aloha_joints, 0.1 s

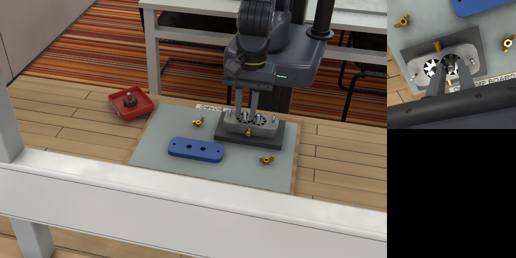R joints -9 32 98 0 42 1, 493 66 910, 15 2 -99, 13 -99 0, 23. Torso joints 489. Camera 1337 273 1544, -73 -29 -62, -37 93 0
[-0.150, 0.552, 1.711, -0.001, 0.730, 0.017, 0.21, 0.489]

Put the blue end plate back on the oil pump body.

[-0.149, 0.538, 1.708, 0.000, 0.747, 0.015, 0.21, 0.489]
